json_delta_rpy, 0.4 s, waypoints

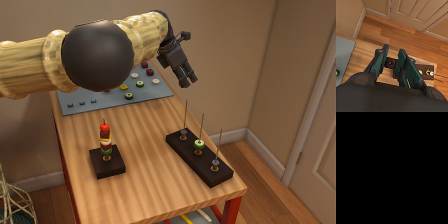R 820 -177 209, 52 -1 -86, -3 -100 0, 26. Base. Camera 305 -1060 803, 37 72 -59, 91 -42 5

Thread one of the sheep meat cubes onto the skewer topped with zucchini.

{"arm": {"position": {"x": -12.1, "y": -92.0, "z": 29.2}, "rotation": {"roll": -0.4, "pitch": 0.4, "yaw": 5.4}, "grip": 0.20}}
